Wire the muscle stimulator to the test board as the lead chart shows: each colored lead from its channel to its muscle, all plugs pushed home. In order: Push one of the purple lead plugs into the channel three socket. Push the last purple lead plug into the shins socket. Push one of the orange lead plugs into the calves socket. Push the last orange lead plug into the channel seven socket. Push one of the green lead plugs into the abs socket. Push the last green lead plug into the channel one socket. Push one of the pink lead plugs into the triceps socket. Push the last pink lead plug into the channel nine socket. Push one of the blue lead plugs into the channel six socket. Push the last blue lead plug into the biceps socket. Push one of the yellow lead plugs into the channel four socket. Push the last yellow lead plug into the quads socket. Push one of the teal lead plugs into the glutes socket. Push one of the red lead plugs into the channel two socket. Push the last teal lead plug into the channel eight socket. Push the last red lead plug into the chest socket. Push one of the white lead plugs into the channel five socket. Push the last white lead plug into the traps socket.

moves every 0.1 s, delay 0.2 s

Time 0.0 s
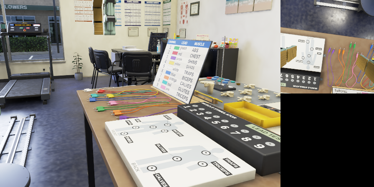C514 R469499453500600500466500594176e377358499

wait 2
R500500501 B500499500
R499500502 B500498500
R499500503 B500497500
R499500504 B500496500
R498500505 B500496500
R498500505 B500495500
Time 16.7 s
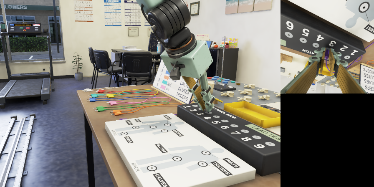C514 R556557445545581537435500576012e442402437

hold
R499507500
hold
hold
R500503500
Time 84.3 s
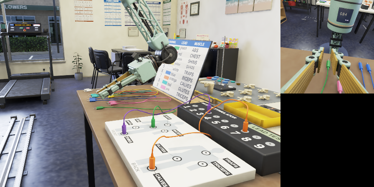C514 R459564504415543469466501594024e458436514

hold
hold
R500506500500500500497
R501513500
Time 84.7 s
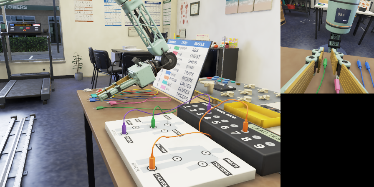C514 R458565505415543469466500594024e458437514

R500520499
R500521499
R500518500
R500512500
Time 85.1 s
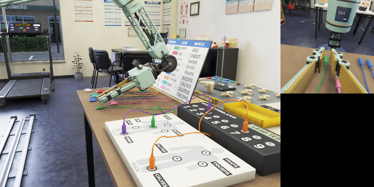C514 R458570505415542469466500594021e459441515

R500505500
hold
R500500500500500500490
R500500500500500500490
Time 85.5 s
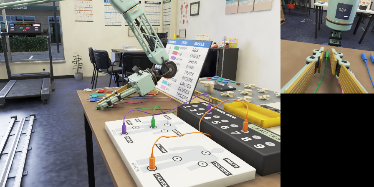C514 R458575505415542469466500594021e460446515

R500500500500500500479
hold
hold
hold
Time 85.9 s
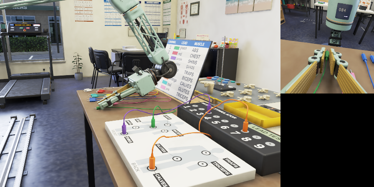C514 R458575505415542469466500594013e460446515

hold
hold
R502493500
R504484499
R506470498501500498500
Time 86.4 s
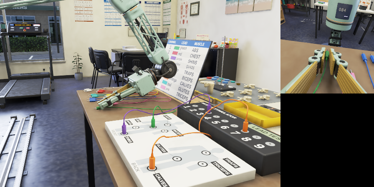C514 R458575505415542469466500594012e460446515

R508460497502500497500
R512452496503500493500
R515451494505499490500
R519451492506499487500
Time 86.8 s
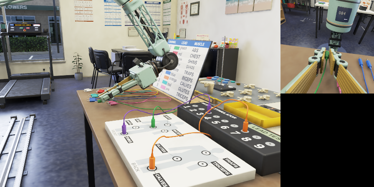C514 R461562504416546470466499594012e456430512

R525454490507498485500
R531460488507498484500
R535466486508498483500
R538474485508499483500
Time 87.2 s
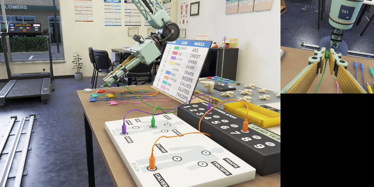C514 R470543501427563473464498593012e447404506

R541481484508498483500
R542488483508498482500
R542492483507498482500
R542495483507498481500
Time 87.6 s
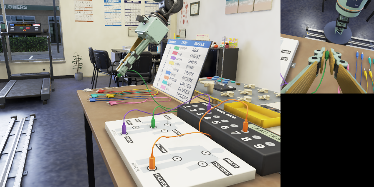C514 R486533494444581480461496592012e440390497

R542497483508498481500
R541497482508498481500
R542497482508499480500
R542498482508499480500
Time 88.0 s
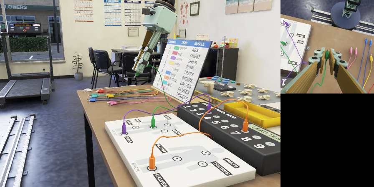C514 R503530487465593489458495591012e436383488

R541498482508498480500
R541499482509498480500
R540500482509498480500
R540504482509499481500
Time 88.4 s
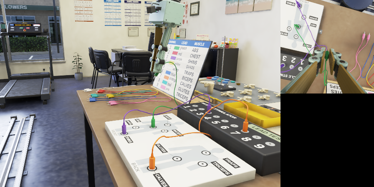C514 R520529480489599499455496589012e432377478

R540506482508499481500
R540511482508499481500
R538517483508499480500
R531526485508499482500
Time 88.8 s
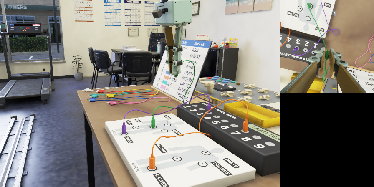C514 R537531472513599510452497588012e432377469

R522533488507499484500
R512535492505500489500
R505533496502500494500
R500525499
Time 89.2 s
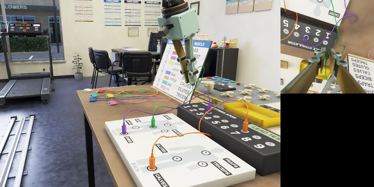C514 R548541467533592520450499586012e436384460

R499518501500500499500
R499509501
hold
hold
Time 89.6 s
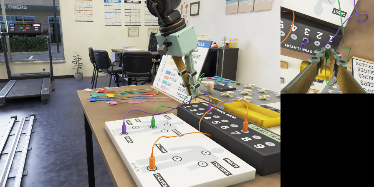C514 R549551466536591521450500586012e439388459

hold
R500504500
R500507500
R501508500
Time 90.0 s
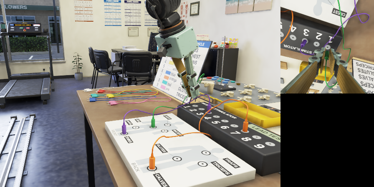C514 R549551466536591521450500586012e439388459

R500507500
R500506500
R500506500
R500505500
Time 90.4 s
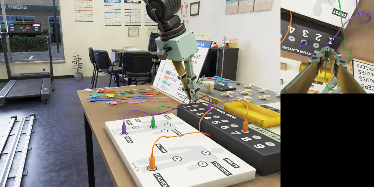C514 R549554466536591521450500586012e440390459

R500505500
hold
hold
hold
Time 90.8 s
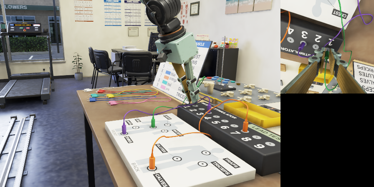C514 R549556466537591521450500586012e441391459

R499504500
R499507500
R499510500
R499510500
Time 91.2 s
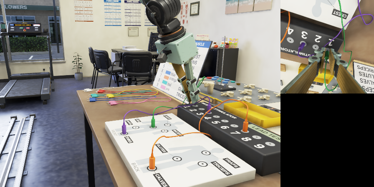C514 R549556466537590521450500586012e441391459

R499510500
R499511500
hold
hold
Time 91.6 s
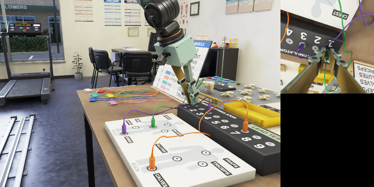C514 R549558466537590522450500586013e442392459

hold
R499503500
R500499500
hold
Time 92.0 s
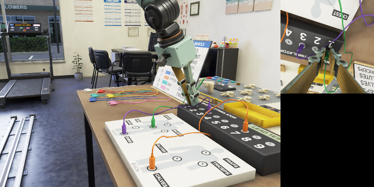C514 R549558466538590522450500586012e442392459

hold
hold
hold
R500499500500500501510
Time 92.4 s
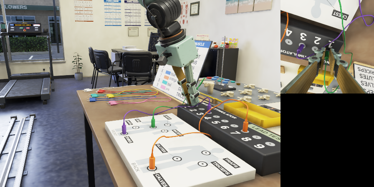C514 R549558466537590521450500586012e442392459

R500499500500500500508
hold
hold
R498497499
